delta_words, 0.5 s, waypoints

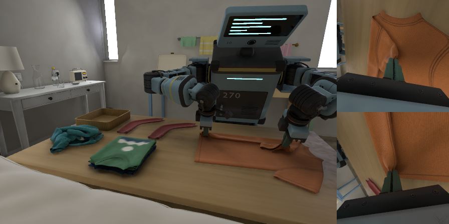R 168 317 798, 10 89 45, -22 46 -86, 3. L 435 303 650, 11 89 45, -21 46 -86, 2. Base. Camera 354, 0 27 96, 100 0 0

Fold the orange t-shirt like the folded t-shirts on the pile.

R down 9 near 3 tipaway 3 tipright 1 open 2 L left 1 down 21 near 3 tipaway 3 tipright 1 close 2
